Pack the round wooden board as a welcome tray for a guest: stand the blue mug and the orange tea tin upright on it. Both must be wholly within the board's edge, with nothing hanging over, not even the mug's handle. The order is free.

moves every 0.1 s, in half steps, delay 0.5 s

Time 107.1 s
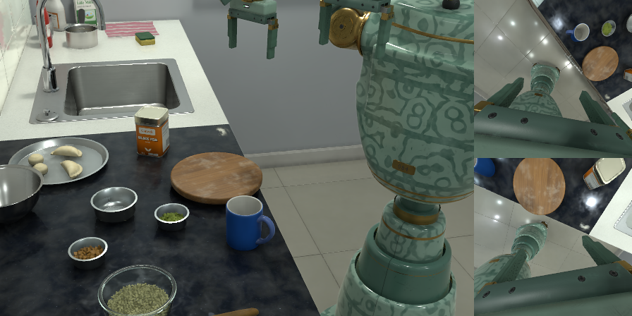C529 R509614582500600501424500565110e542544644 L553586505500600500424500566110e620551487

hold
R500504500 L500504500
R500516500e499516498 L499518498e499514498
R499532498e498534496 L499534498e500528496
R499546498e495546498 L499546498e498538490
R499550498502500499500e490548502 L499548498502500499500e498540486
R500544500e492548501 L500544500e497540488
R501540502e495550504 L500540500e497538488
R503540501e496552506 L503540501e497538488
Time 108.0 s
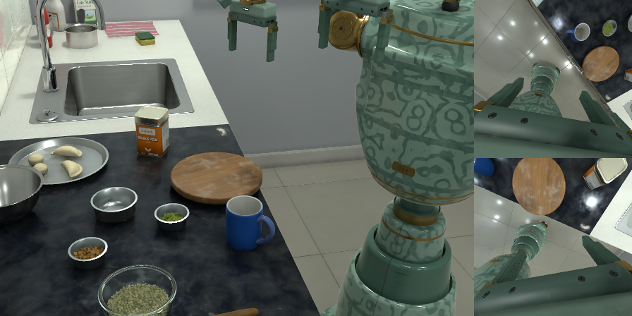C529 R509617582501600501424500565110e542545644 L553589505500600500424500566110e620552486

R502540499e494554507 L503540501e497538488
R502538499e493556509 L501538502e497538488
R501534502e492558512 L501534502e498534490
R502526504500500500500e497558512 L503524503498500501500e498530494
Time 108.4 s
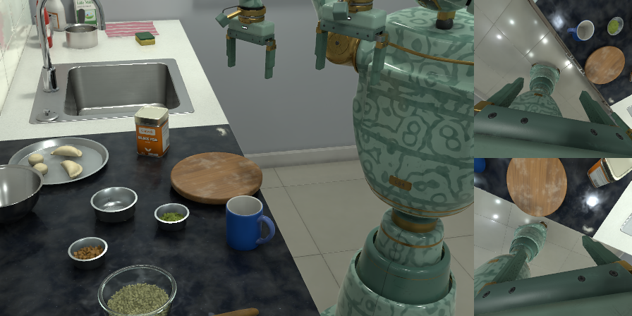C529 R508629582501600501424500565110e540558644 L553601504500600501424500566110e620563483

R503512503498500501500e499538509 L504510505e500516500
Re501514506 L503500503
hold
hold
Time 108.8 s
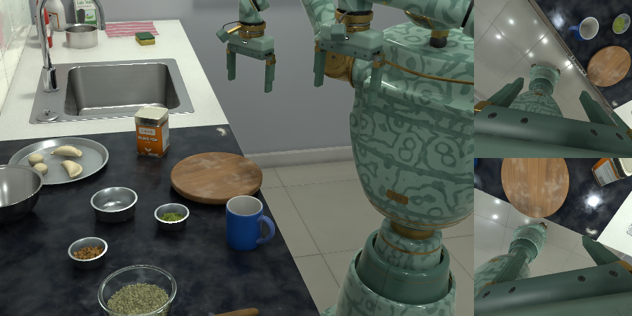C529 R509636581501600501424500565110e539568646 L553609505500600501425500566110e619569481

hold
R486504508498498501500e485524515
R468510518493494505500e475550532
R450516526491492508500e476564541
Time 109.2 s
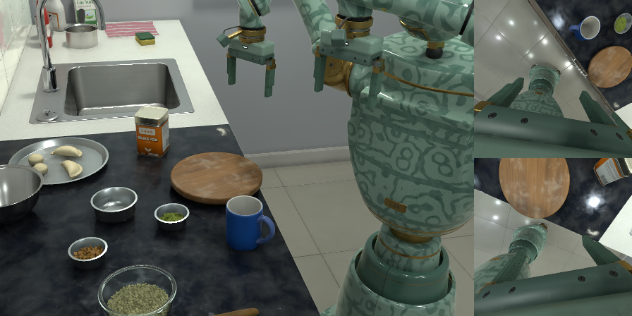C529 R509639582500600500424500565110e538576648 L553610505500600500425500566110e619573481

R438518533487490510500e487566540
R427522538486488513500e494570542
R418524541484486513500
R416524542484486513500
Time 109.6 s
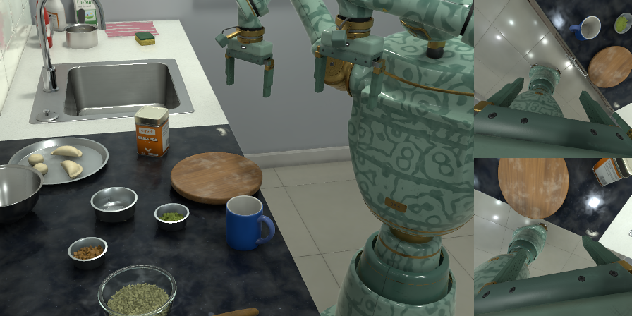C529 R507639583499600499423500564110e537578649 L553611505500600500425500566110e619573481

R416524542482486514500
R417524544482486514500
R418524543481486512500
R416524542481486512500
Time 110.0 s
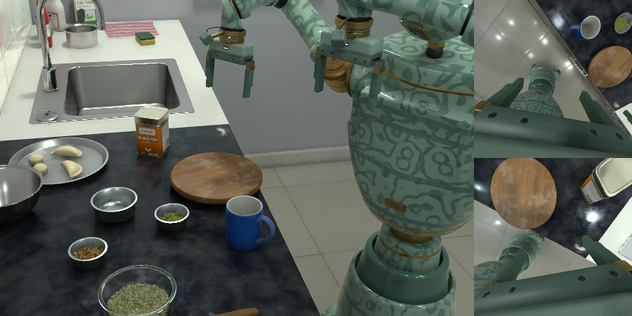C529 R490645591492599486417501556110e533597660 L553611505500600500425500566110e619573481

R416524542481486512500
R421530538479484511500
R424538530479484511500
R437546516479486511500
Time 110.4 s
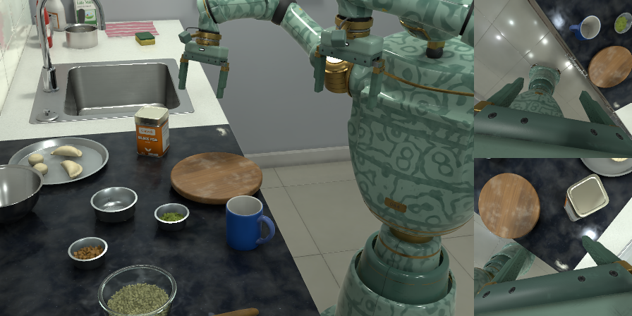C529 R472650600486594470411501546110e533609665 L553611505500600500425500566110e619573481

R454552500480488509500
R475544491485492506500
R491532489492494506500
R498516494
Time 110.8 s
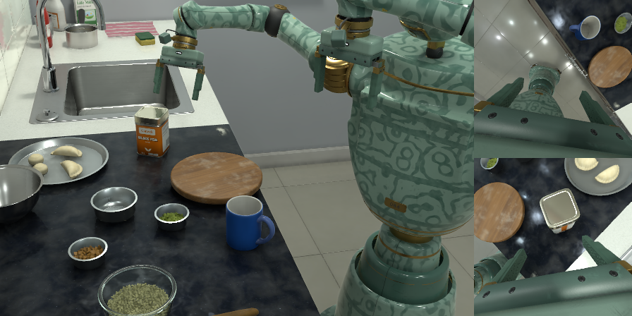C529 R454657608484587454406501534110e528618664 L553611505500600500425500566110e619573481

R500504500
hold
hold
hold
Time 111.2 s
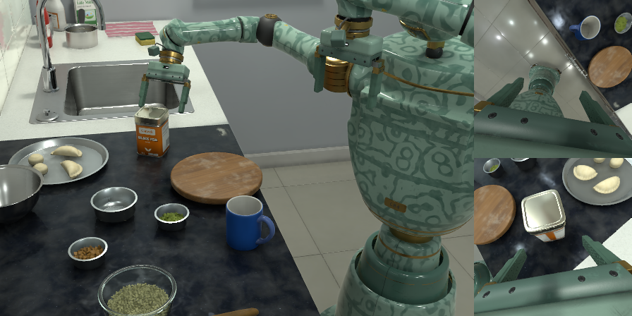C529 R447667606484580443404500527110e524623662 L553611505500600500425500566110e619573481

hold
hold
R502498499
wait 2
R501510491496500500500
R500524478490500502500
R496538465484500504500
R495548458481502506500
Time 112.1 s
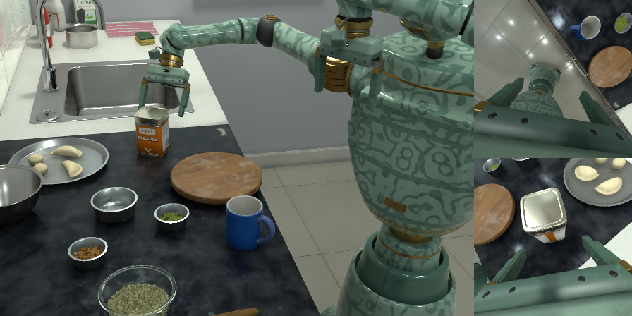C529 R447668606484580442404500527110e524623662 L553611505500600500425500566110e619573481

R494552459481502506500
R492548466483500505500
R494536475486500504500
R495524483491500504500
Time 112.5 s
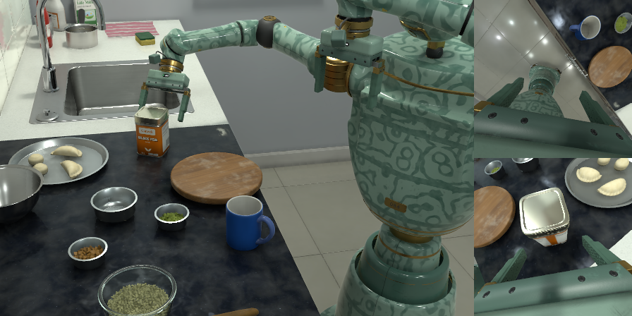C529 R447671603483577438404500527110e524624662 L553611505500600500425500566110e619573481

R499510492
hold
R503500501
R503500501500500500460
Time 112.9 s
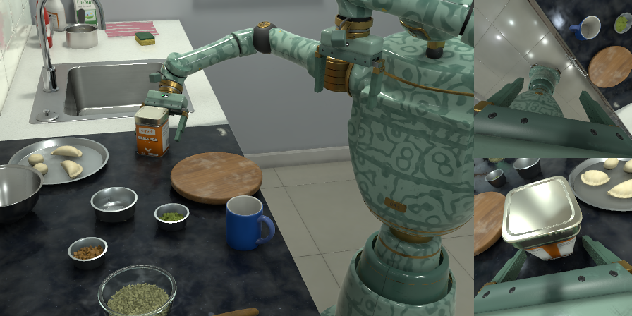C529 R445682594480567428404501527110e522628661 L553611505500600500425500566110e619573481

R501500502500500500460
R500498500500500500460
R502498499500500500460
R502498499500500500490
R500498500500500500490
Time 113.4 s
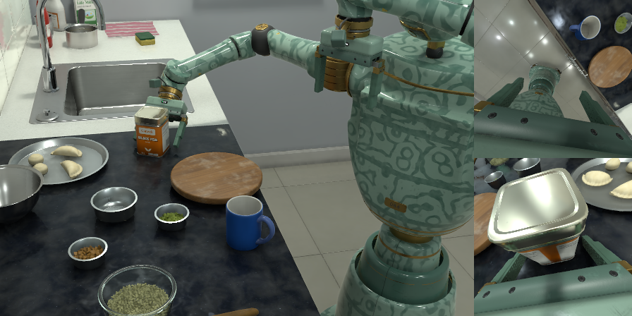C529 R445685592480565426404500527110e521629660 L553611505500600500425500566110e619573481

R500492500500500500490
R503482501
R503470501
R502460499
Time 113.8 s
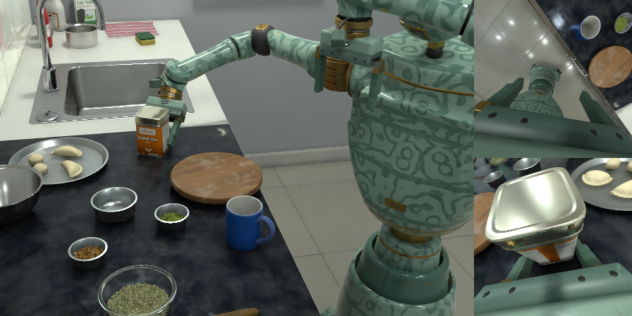C529 R445685592480565426404500527073e521629660 L553611505500600500425500566110e619573481

R500458500498500501500
R500464500
R502474499e503504503
hold
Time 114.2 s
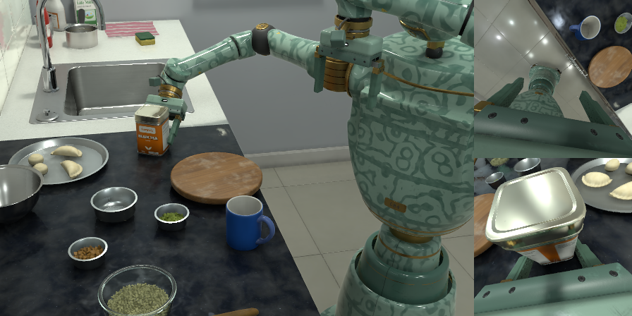C529 R445683593480565427404500527073e521629660 L553611505500600500425500566110e619573481

hold
hold
hold
R515498485500494500500
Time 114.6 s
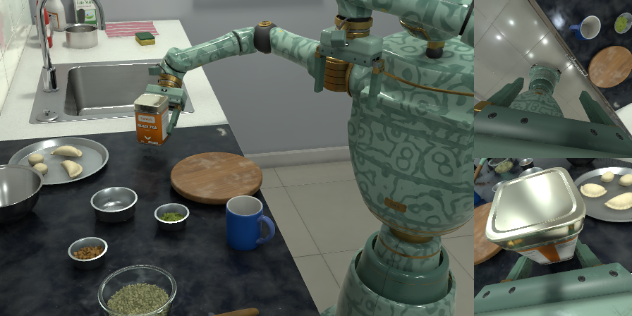C529 R445675592479565427404500527073e522627661 L553611505500600500425500566110e619573481

R530496468500486500500
R546496450498478501500
R560496436498472501500
R569494427500468500500
R573494421499466498500
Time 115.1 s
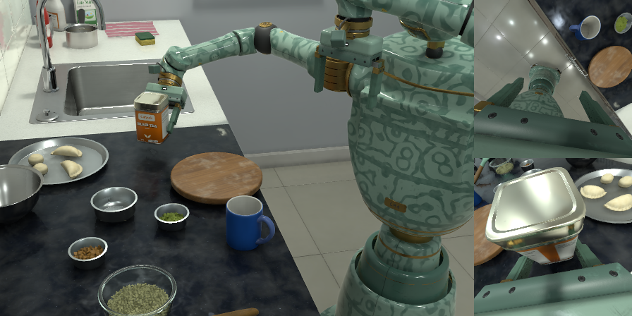C529 R445674592480565426404500527073e522628661 L553611505500600500425500566110e619573481

R574496419497466499500
R575496420498466501500
R575494420500464500500
R575494420499464498500
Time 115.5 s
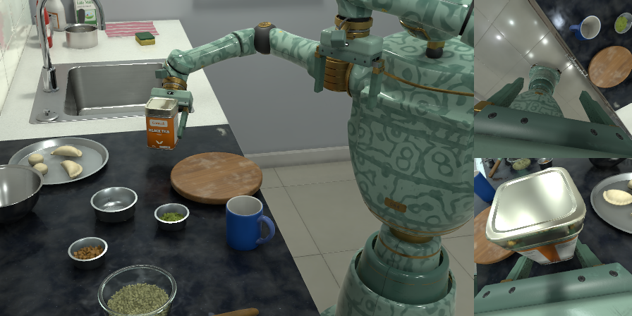C529 R456674580493565424400500509073e520628660 L553611505500600500425500566110e619573481

R572498424497466499500
R566498431498470501500
R556502443498474501500
R541510459500480500500
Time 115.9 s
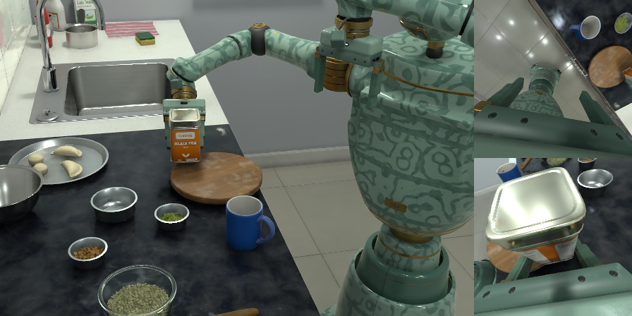C529 R470674564511564424401500486073e516628656 L553611505500600500425500566110e619573481

R527516476499488498500
R512516488
R505508496498498501500
L503498501
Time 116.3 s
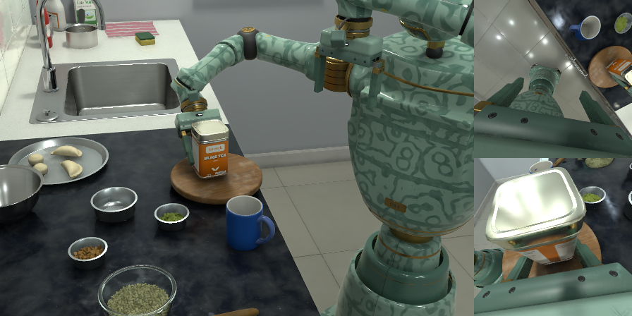C529 R486674548530564430408500461073e508629648 L553611505500600500425500566110e619573481

R501500502
hold
R501502502500500500537
hold
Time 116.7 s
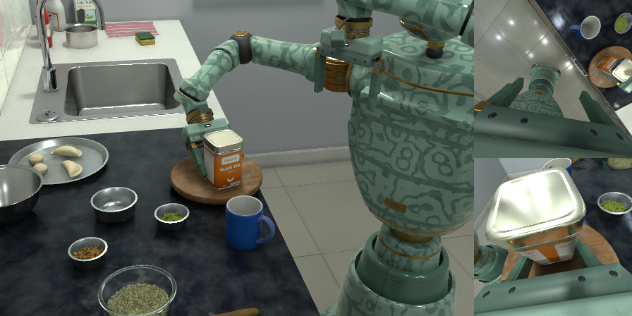C529 R492677541537564433412500452073e504630642 L553611505500600500425500566110e619573481

hold
hold
hold
hold
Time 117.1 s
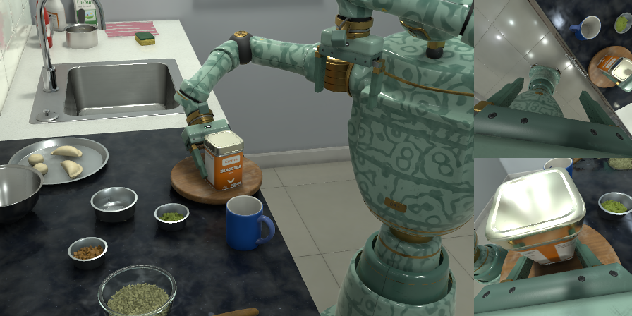C529 R493677541538564433413500451079e504630642 L553611505500600500425500566110e619573481

R497486508503500501500
R492470517505500502500
R487454525509500505500
R482440534511500506500
R479428542514500507500
R477418542517500510500
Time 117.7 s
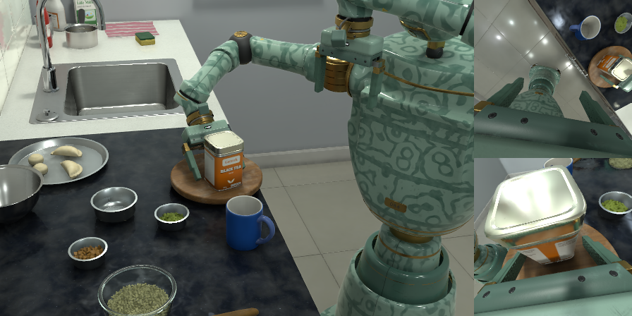C529 R493677541538564433413500451110e504630642 L553611505500600500425500566110e619573481

R482416525522500510500
R493420499524504511500
R510438457524506511500e461480438
R524458423523508512500e454472417 Le502496499
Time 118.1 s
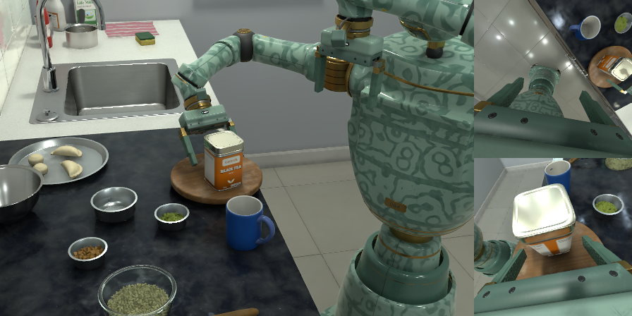C529 R489668547535569437413500451110e506628645 L553611505500600500425500566110e619573481

R531476409523510512500e455468404
R532488406524510510500e462466395
R532498406524510510500
R533506408522510510500
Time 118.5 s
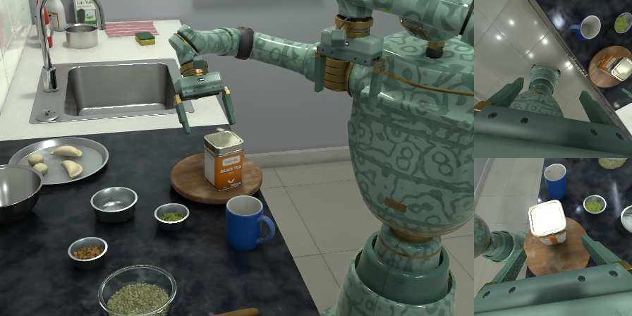C529 R485651552528581448412500453110e503626642 L553611505500600500425500566110e619573481

R533516410522510510500
R533524410523510508500
R532530411523510508500
R530534413523510508500
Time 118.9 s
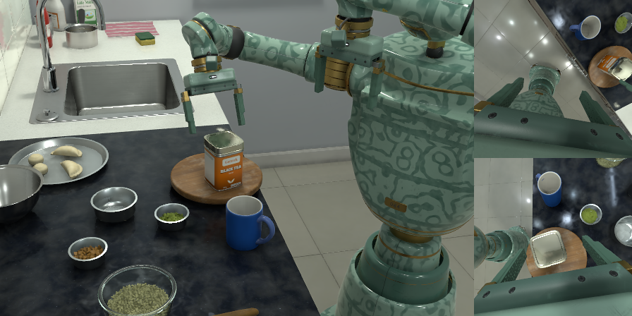C529 R491645533517591463409501459110e494619621 L553611505500600500425500566110e619573481

R529536420520510507500
R529534429518510506500
R522530445515506505500
R516524461510504504500
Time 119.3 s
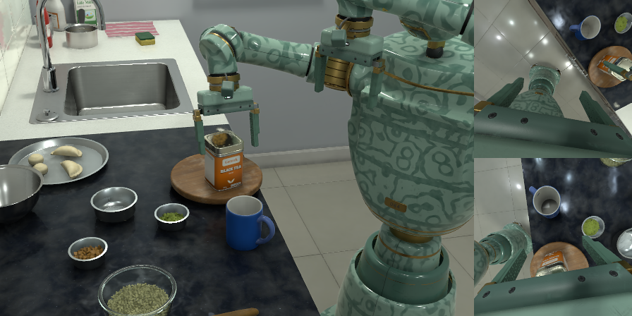C529 R498648513508597479406501466110e492612595 L553611505500600500425500566110e619573481

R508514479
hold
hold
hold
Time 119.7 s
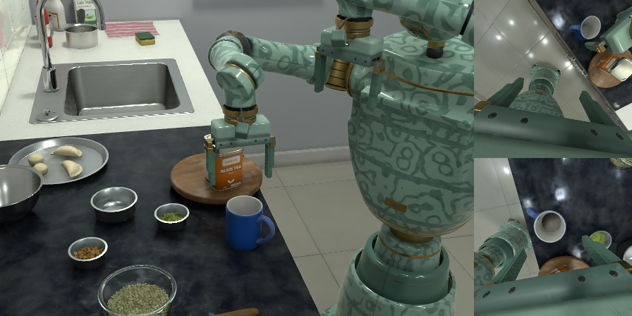C529 R504655495502600495403500474110e497609570 L553611505500600500425500566110e619573481

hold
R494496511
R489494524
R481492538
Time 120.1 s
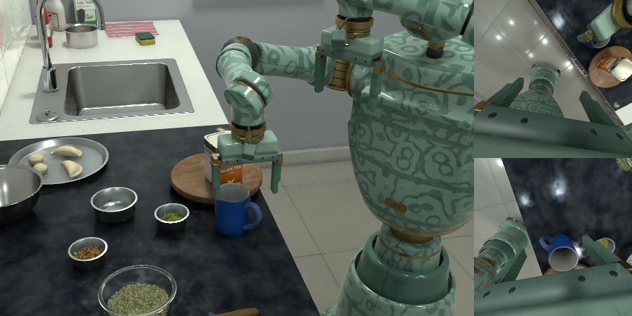C529 R506658490500600500403500476110e501610562 L553611505500600500425500566110e619573481

R477494549
R475498554
R474502552502498499500
R480506541
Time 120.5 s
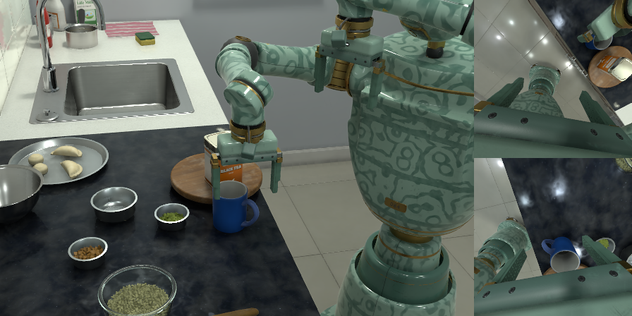C529 R505658491500600500403500476110e500609564 L553611505500600500425500566110e619573481

R487506530
R494502516
hold
hold
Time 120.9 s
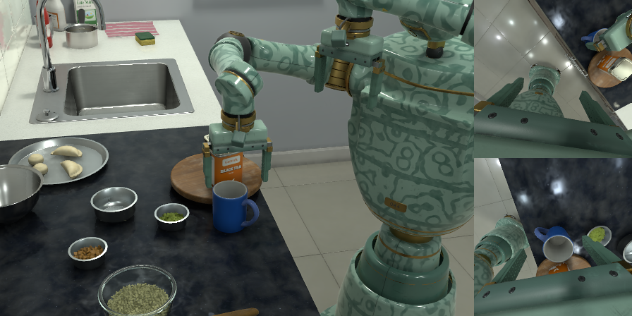C529 R500657502500600500403500475110e495610575 L553611505500600500425500566110e619573481

hold
R502512499
R504528498
R504544498500498500500
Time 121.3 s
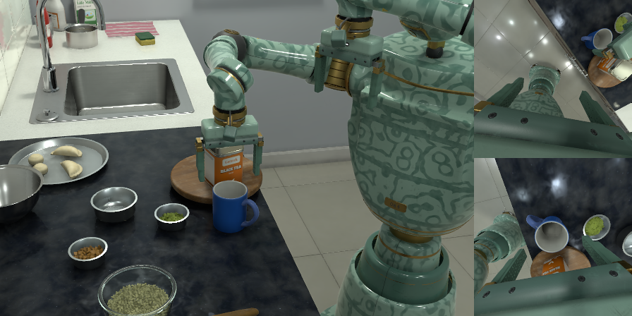C529 R497658507500600500403500475110e494611579 L553611505500600500425500566110e619573481

R504552498
R504554498
R502548499
R501538502
